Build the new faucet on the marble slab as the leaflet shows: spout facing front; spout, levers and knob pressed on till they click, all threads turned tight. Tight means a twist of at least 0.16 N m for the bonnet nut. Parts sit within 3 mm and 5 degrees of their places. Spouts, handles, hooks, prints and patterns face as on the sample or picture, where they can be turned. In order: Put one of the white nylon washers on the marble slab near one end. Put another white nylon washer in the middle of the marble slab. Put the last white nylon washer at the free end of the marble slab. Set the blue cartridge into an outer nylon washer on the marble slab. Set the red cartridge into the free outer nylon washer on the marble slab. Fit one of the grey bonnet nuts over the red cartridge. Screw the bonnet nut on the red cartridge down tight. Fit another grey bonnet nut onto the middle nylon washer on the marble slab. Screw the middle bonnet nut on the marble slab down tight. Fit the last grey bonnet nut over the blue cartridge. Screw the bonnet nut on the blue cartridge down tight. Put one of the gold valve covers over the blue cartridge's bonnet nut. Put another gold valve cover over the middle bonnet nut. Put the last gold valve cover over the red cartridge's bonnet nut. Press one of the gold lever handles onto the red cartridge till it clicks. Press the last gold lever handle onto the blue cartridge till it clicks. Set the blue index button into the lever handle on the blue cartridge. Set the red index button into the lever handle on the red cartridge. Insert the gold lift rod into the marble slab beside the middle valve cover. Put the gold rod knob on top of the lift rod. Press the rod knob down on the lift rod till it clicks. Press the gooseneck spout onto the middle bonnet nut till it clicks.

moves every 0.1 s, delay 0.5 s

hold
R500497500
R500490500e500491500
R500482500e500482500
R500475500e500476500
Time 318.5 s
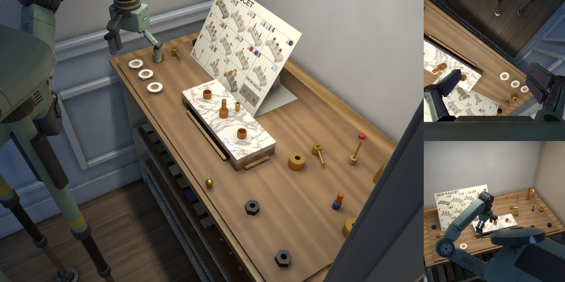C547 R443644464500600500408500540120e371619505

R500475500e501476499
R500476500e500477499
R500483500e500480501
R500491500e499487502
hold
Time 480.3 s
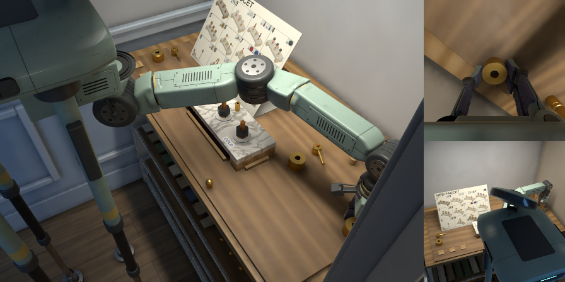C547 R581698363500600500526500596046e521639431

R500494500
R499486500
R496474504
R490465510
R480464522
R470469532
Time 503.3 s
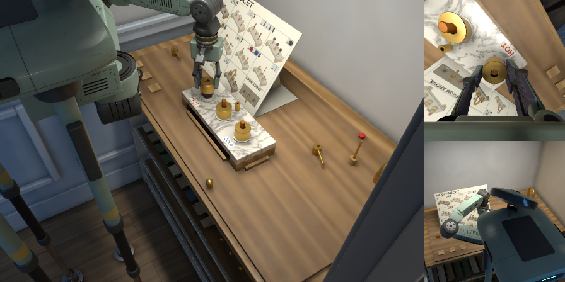C547 R491677477500600500404500527045e407620511

R500500500500500500517
hold
hold
hold
hold
hold
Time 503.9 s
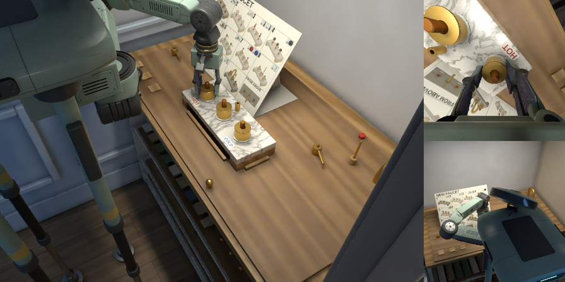C547 R491682477500600500404500527045e408623513

hold
hold
R500494500
R500487500500500500486e499492496
R499475502500499500500
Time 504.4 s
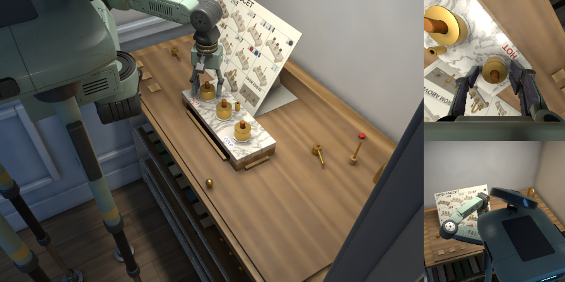C547 R491682477500600500404500527062e408623513

R498467505500498500500
R493470516500495500500
R487479530500492501500
R481490544500490501500
R479500550500490500500e470512492
R477506555500490500500e470513491
R477507554500490500500
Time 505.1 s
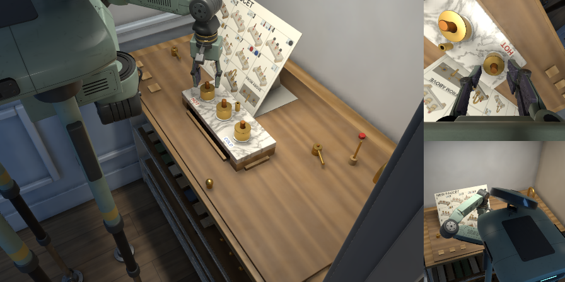C547 R491673478501600500403501525048e406619511

R477508555501490500500
R478508554501490500500
R478508554501490501500
R477508555501490501500
R477509555501490500500
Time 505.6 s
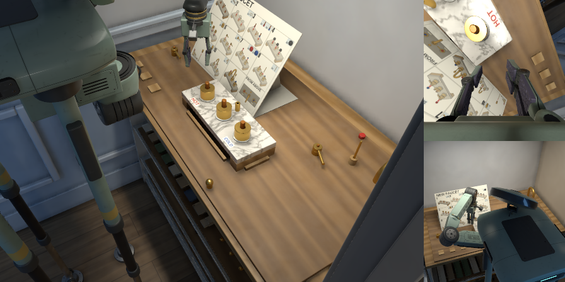C547 R482669499500600500400501510048e393623507

R478509554501490500500
R478511554501490500500
R479514553501490501500
R482522543501490501500
R487527532501492500500
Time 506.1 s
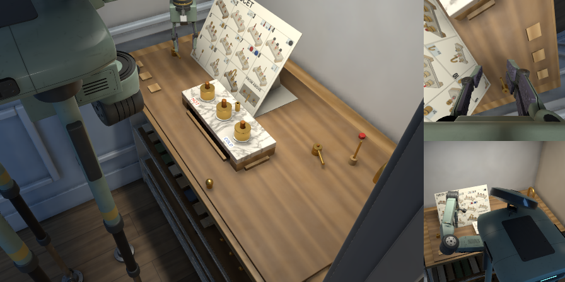C547 R471673527500600499400500492048e385630505

R493525518501495500500
R499517507501497500500
R501510502
hold
hold
